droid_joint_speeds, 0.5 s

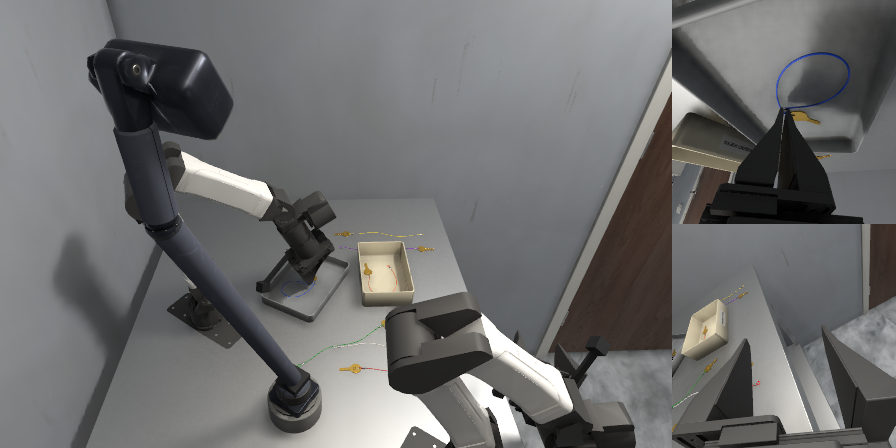R joints -59 -30 162 34 18 120, 288 -342 134, 85 43 -30, 36 -90 -24, 75. L joints 35 -15 140 31 95 13, 265 164 28, 39 -16 -91, 35 94 -1, 3. Camera -351 -318 810, 66 43 -61, 55 -83 1

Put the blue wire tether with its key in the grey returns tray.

[0.00, 0.00, 0.00, 0.00, 0.00, 0.00, 0.00, 0.00, 0.00, 0.00, 0.00, 0.00, 0.00, 0.74]
